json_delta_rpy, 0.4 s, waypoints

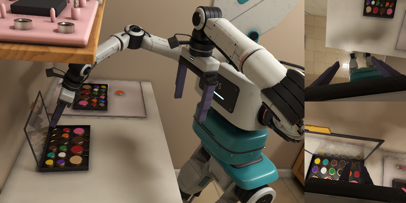R 660 -274 73, 38 -10 -92, -25 -97 0, 28. L 291 64 293, 0 0 -100, 0 -100 0, 128. Base. Camera 713 643 683, -40 -78 -49, -91 40 11

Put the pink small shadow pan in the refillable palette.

{"right": {"position": {"x": -32.6, "y": -141.8, "z": 8.6}, "rotation": {"roll": 0.2, "pitch": 0.4, "yaw": -1.6}}, "left": {"position": {"x": -0.2, "y": -0.2, "z": -0.3}, "rotation": {"roll": 0.1, "pitch": 0.0, "yaw": 0.0}}, "base": {"forward": 0.0, "left": -0.1, "turn_left": 0.0}}
